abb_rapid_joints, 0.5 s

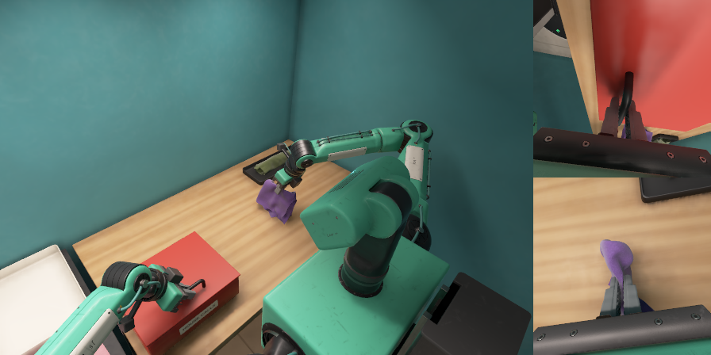R joints 120 65 -116 127 82 -70 62, 525 -289 109, 38 6 -92, 3 -100 -5, 6. L joints 106 73 -101 137 -67 58 -31, 388 186 116, 1 -57 -82, 100 1 1, 10. Torso joints 543. Base. Camera -63 374 841, 56 -56 -61, -69 -72 3
T_ROB_R: MoveAbsJ [119.7,65.2,-115.7,127.0,82.5,-70.0,61.7], vmax, fine, tool0;
T_ROB_R: g_MoveTo 5.6;
T_ROB_L: MoveAbsJ [106.2,73.5,-100.9,137.3,-66.8,58.5,-30.8], vmax, fine, tool0;
T_ROB_L: g_MoveTo 9.9;
Set_torso [543.2];
Set_base [0.0,0.0,0.0];

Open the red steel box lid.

T_ROB_R: MoveAbsJ [122.4,62.6,-111.8,126.4,88.2,-72.8,63.8], vmax, fine, tool0;
T_ROB_R: g_MoveTo 5.0;
T_ROB_L: MoveAbsJ [109.5,70.6,-100.4,132.2,-56.7,63.9,-31.1], vmax, fine, tool0;
T_ROB_L: g_MoveTo 8.6;
